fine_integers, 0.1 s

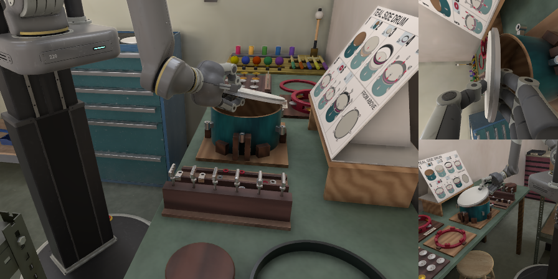R 450 323 184, -2 93 -37, 1 -37 -93, 0, tips 0 -13 175, 30 8 177, 0 8 177, -30 8 177. Base. Camera 954 -342 468, -59 65 -47, 75 66 -2
45022,32346,18407,-19495,-283,146,0,0,-1279,17522,3034,815,17686,0,779,17679,-3034,754,17665,0,0,0

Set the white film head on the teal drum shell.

45021,32269,18117,-20001,-208,155,113,0,-1533,17520,3034,1077,17687,0,1037,17679,-3034,1010,17664,-10,0,3
